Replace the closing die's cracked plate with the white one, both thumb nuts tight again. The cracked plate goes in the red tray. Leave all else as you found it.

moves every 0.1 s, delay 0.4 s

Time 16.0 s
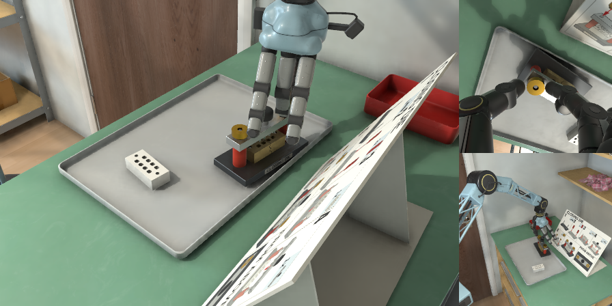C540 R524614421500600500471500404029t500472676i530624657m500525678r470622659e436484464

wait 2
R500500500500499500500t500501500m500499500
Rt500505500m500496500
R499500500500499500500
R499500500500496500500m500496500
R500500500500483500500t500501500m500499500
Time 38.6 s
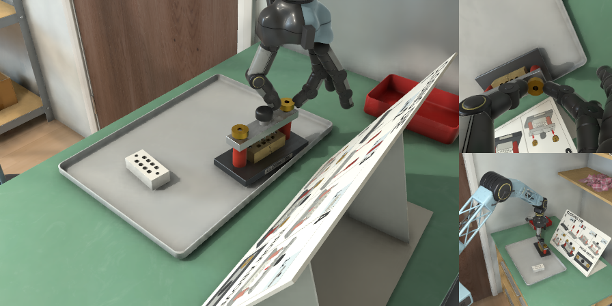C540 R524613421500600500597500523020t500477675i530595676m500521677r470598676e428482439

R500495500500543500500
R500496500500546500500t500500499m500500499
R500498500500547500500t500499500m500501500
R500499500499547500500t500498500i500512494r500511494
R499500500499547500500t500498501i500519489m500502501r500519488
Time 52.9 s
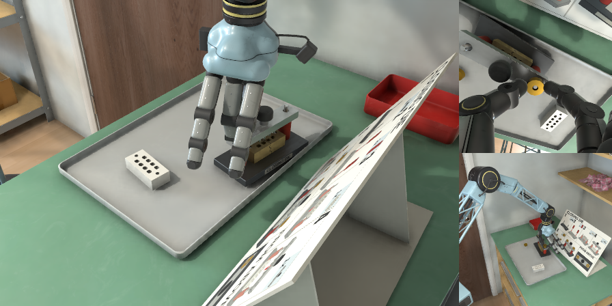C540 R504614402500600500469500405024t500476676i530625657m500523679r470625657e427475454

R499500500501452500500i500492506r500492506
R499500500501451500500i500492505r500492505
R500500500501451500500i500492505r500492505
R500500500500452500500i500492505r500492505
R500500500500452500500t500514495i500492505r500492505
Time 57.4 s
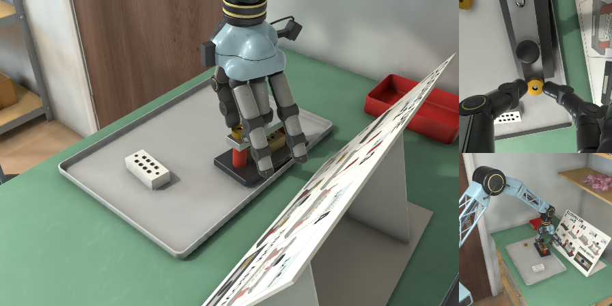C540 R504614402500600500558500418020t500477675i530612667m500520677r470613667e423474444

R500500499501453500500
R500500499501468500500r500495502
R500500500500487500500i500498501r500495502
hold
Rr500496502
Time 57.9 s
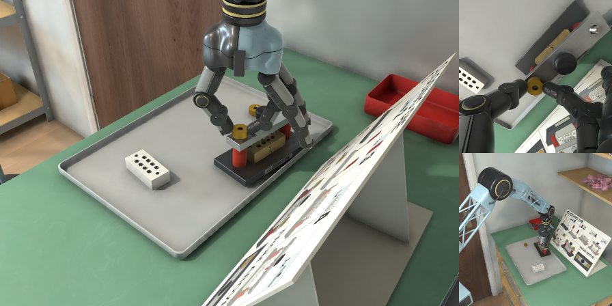C540 R503614402500600500600500497020t500477675i530601674m500520677r470602673e418474433

Rt500512496m500483494
Rt500505499m500493498r500499500
R500500499500502500500t500499500i500501500m500500501r500502499
R500498499500515500500m500501500
R500496500500531500500
R500496501500541500500t500499500i500499500m500500499
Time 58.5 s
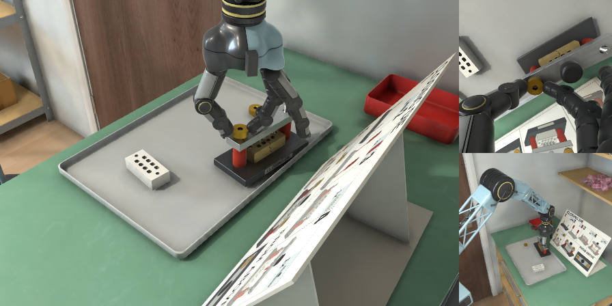C540 R503613402500600500599500517021t500477675i530598675m500520677r470595676e416474430

R500497501500546500500m500501499
R500498500499549500500
R500499500499549500500t500498500i500509495m500502500r500509495
R500499500499548500500i500516490r500517490
R500500500500548500500i500516490m500502501r500516490
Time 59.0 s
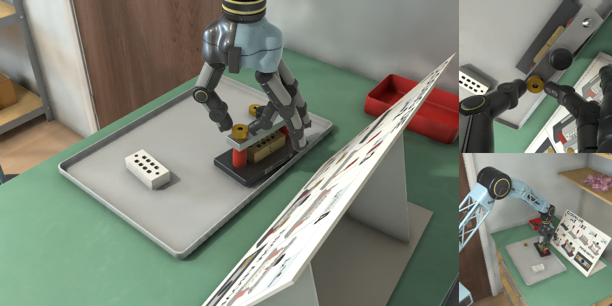C540 R503612402500600500595500469024t500475676i530599675m500522678r470597675e418473434

R500501500500549499500t500499500i500514490r500515490
R500503500499549500500i500512490r500512491
R500504500499548500500i500509492r500509493
R500504501499542500500i500506495r500506495
R500502500500524500500
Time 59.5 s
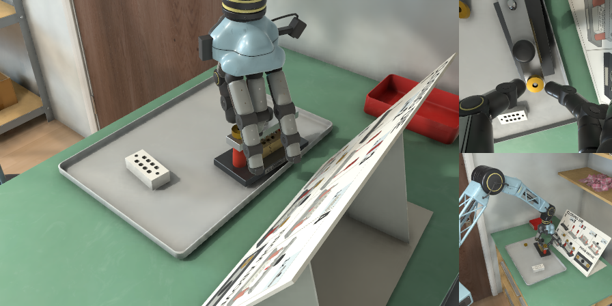C540 R503612402500600500532500405028t500473676i530613666m500525678r470612666e423473445

Ri500502499r500502498
hold
hold
Rt500502500m500498500
Rt500505500m500495500
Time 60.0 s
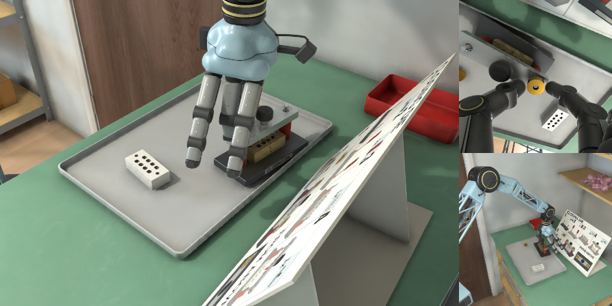C540 R504613402500600500465500406029t500473676i530624657m500525678r470624658e428475454

R499500501500499500500
R499500501500496500500t500505500m500495500
R500500500500482500500t500502499m500495498
R500501500500467500500t500507497i500497503m500487495r500497503
R500500500500458500500t500512495i500493506m500479491r500494505
R500500500500453500500t500513495i500491508m500478491r500492506
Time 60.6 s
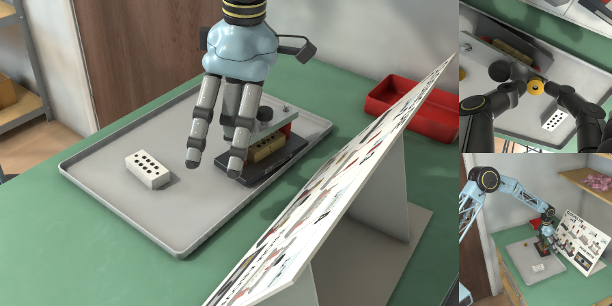C540 R503613402500600500466500406024t500475676i530625657m500523678r470624657e428475454

R500500500501451500500t500513495i500492507r500492506e489498476
R500500500501451500500i500492506r500492506
R500500500501452500500i500492506r500492505
R500500500500452500500i500494504r500492505
R500500500500452500500i500494504r500492505
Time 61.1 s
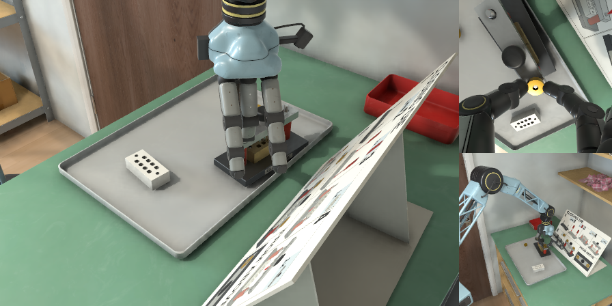C540 R504614402500600499527499404021t500477675i530619662m500521677r470619661e424474447

R500500500501452500500i500497502r500493504
R500500500501451500500i500496502r500493504
R500500500500460500500r500493504
R500500500500480500500
Ri500496502r500495503
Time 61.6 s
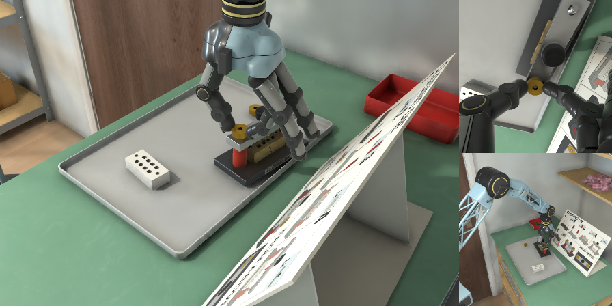C540 R503614402500600499593500463020t500477675i530608670m500521677r470608669e419473436

Ri500495503r500495503
hold
Rt500507498i500499500m500488496r500499500
R500500500500501500500t500501500i500503498m500499500r500502499
R500498500500509500500t500499500m500501500r500503498
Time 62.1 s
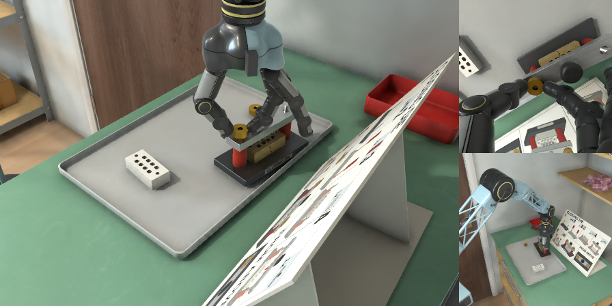C540 R503613402500600500598500518020t500477675i530604672m500521677r470599674e416474430

R500496500500524500500
R500495500500538500500t500499500m500500499
R500496500500545500500t500499500m500501500
R500498500499548500500t500498500
R500499500499548500500
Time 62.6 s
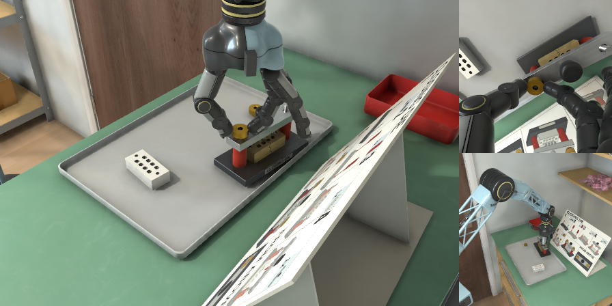C540 R503613402500600500599500512023t500476676i530602673m500522678r470597675e416474430

R500499501499548500500i500508495m500502500r500510495
R500500500500549500500t500499500i500515490r500514492
R500501500500549500500t500499500i500516489m500502500r500516490
R500502500499548500500t500499500i500513490r500514490
R500503500499548500500t500499500i500508493r500511492e509503517
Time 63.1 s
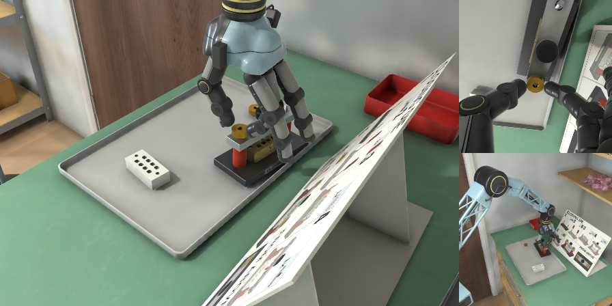C540 R503612402500600500576500435025t500474676i530603672m500523678r470598674e420472440

R500504500499547500500i500505495r500508495
R500503499499532500500i500503497r500505496
R500501501500512500500r500504497
R500500500
hold
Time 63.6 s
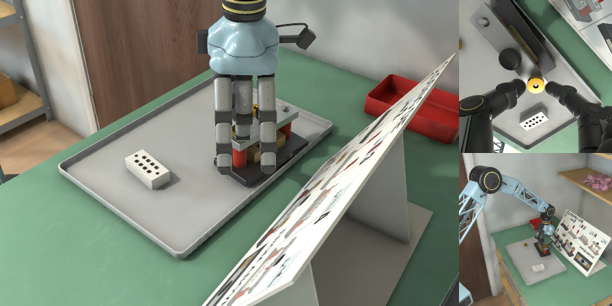C540 R503612403500600500494500400029t500473676i530621660m500525678r470618662e425474451

R500500500i500501500
hold
Rt500502500m500498500
Rt500504500m500496500
hold
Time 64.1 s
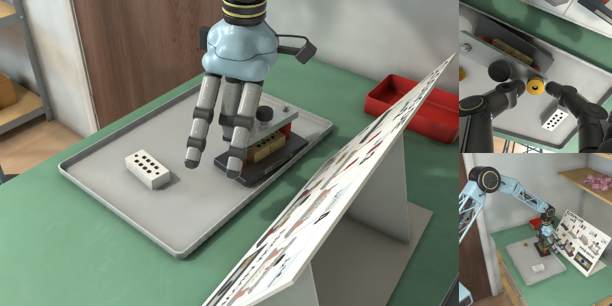C540 R503613402500600500466500406029t500473676i530624657m500525678r470625657e427475453

R500500500499499500500t500504500m500500501
R500500500500493500500t500503499i500499501m500494498r500499501
R500500500500478500500t500508497i500496504m500486495r500496504
R499501500500464500500t500513495i500492507m500477491r500492507
R499500500500456500500i500491508m500479492r500491507
